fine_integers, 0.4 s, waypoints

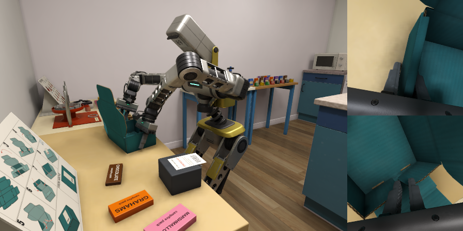R 446 -219 80, 39 -7 -92, 90 -15 40, 14. L 439 0 22, 41 1 -91, 8 -100 2, 19. Base. Camera 783 815 432, -53 -80 -29, -83 56 -2
44617,-21890,7972,21414,18058,3760,1373,43892,38,2161,30613,1250,6552,1852,0,0,0

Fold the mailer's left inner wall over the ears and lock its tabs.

44648,-21966,7481,21486,18104,3671,1403,43703,315,1927,30738,1309,7334,1845,9,9,4
